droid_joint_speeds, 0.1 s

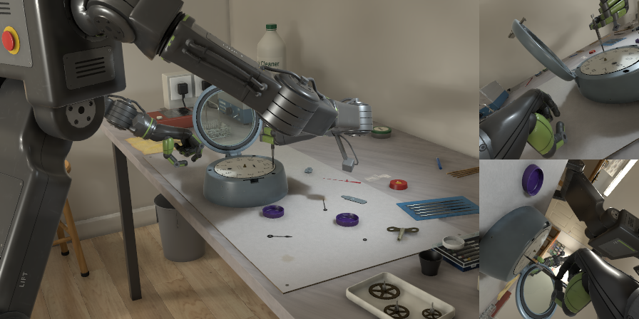R joints 39 43 -49 57 -42 96 -16, 462 -204 151, 39 91 -15, -92 38 -7, 0, tips 18 36 107, 19 52 108, 7 45 63, -10 43 56, -22 42 51. L joints 47 40 -94 98 -12 -25 89, 448 44 25, 16 -34 -93, -83 47 -31, 3, tips 17 -34 107, 18 -60 107, 6 -43 74, -10 -40 66, -21 -39 59. Torso joints 473. Base. Camera -638 -989 554, 74 59 -33, 61 -79 -4

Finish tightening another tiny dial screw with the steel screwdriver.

[0.03, -0.02, 0.00, -0.04, -0.01, 0.01, 0.00, 1.00, 0.000, 0.000, 0.000, 0.000, 0.000, 0.000, 0.000, 0.000, 0.000, 0.000, 0.000, 0.000, 0.000, 0.000, 0.000, 0.00, 0.00, 0.00, 0.00, 0.00, 0.00, 0.00, 0.97, 0.000, 0.000, 0.000, 0.000, 0.000, 0.000, 0.000, 0.000, 0.000, 0.000, 0.000, 0.000, 0.000, 0.000, 0.000, 0.000, 0.000, 0.000, 0.00]
